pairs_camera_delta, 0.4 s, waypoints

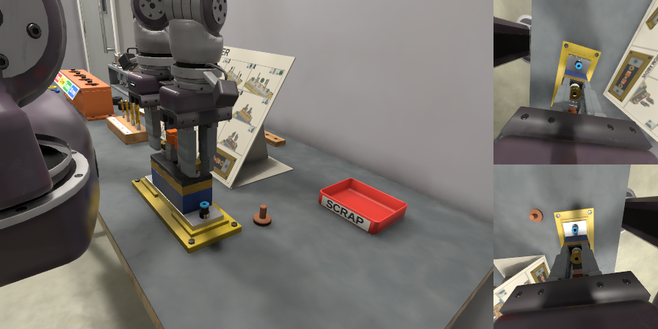R -78 0 478, -6 90 42, -74 24 -63, 24. L -156 -45 565, -6 90 42, 73 -25 63, 24. Base. Camera 317, 6 -91 -42

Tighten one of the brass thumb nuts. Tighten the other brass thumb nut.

R: position x=-9 y=+0 z=-3 rotation rx=-2.5 ry=+43.5 rz=+20.0 grip=-24 | L: position x=+8 y=-1 z=+3 rotation rx=-3.0 ry=+43.3 rz=+20.3 grip=-24 | base forward=+0 left=+0 turn_left=+0.0
